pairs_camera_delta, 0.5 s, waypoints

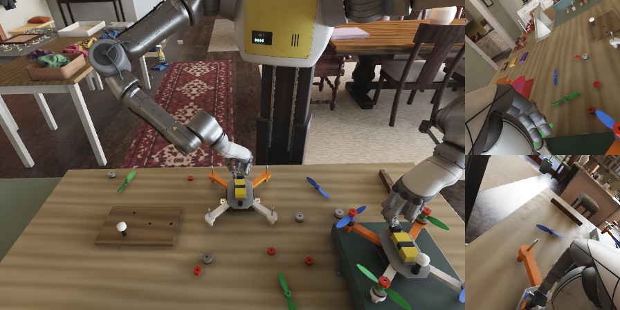R 25 69 976, 2 82 57, 100 -1 -3, 6, tips 16 35 134, 17 66 135, 7 49 68, -12 47 60. L 374 132 633, 3 81 59, 88 -30 37, 31, tips 15 -27 134, 25 -74 135, 7 -74 135, -11 -44 71. Base. Camera 1532, -3 -80 -59

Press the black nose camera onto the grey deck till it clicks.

R: position x=+0 y=+3 z=+2 rotation rx=+0.0 ry=-0.1 rz=+0.0 grip=-6 thumb thumb_x=+5 thumb_y=+39 thumb_z=-19 index index_x=+7 index_y=-37 index_z=-20 middle middle_x=+0 middle_y=+0 middle_z=+0 ring ring_x=+0 ring_y=-1 ring_z=+0 | L: position x=+0 y=+0 z=+0 thumb thumb_x=+0 thumb_y=+1 thumb_z=+0 index index_x=+0 index_y=+1 index_z=+0 middle middle_x=+0 middle_y=-1 middle_z=+0 ring ring_x=+0 ring_y=+0 ring_z=-1 | base forward=+0 left=+0 turn_left=+0.0
